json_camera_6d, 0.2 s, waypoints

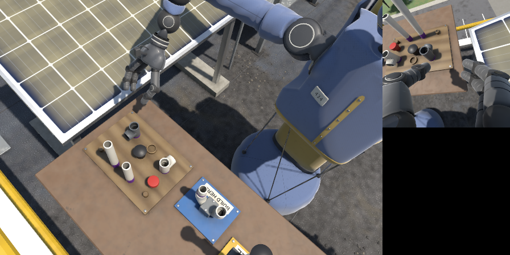R -189 -124 1016, -44 82 35, -63 -57 54, 72, tips 0 -48 176, 15 47 178, -15 47 178. Base. Camera 939, 8 -48 -87
{"arm": {"position": [-0.189, -0.124, 1.016], "rotation": [-0.643, -0.017, -0.766, -0.625, -0.566, 0.537], "gripper": 0.072, "thumb": [0.000, -0.048, 0.176], "index": [0.015, 0.047, 0.178], "middle": [-0.015, 0.047, 0.178]}, "base": [0.000, 0.000, 0.000]}

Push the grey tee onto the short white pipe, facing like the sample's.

{"arm": {"position": [-0.185, -0.105, 1.008], "rotation": [-0.631, 0.006, -0.776, -0.648, -0.552, 0.524], "gripper": 0.073, "thumb": [0.000, -0.048, 0.176], "index": [0.015, 0.047, 0.178], "middle": [-0.015, 0.047, 0.178]}, "base": [0.000, 0.000, 0.000]}
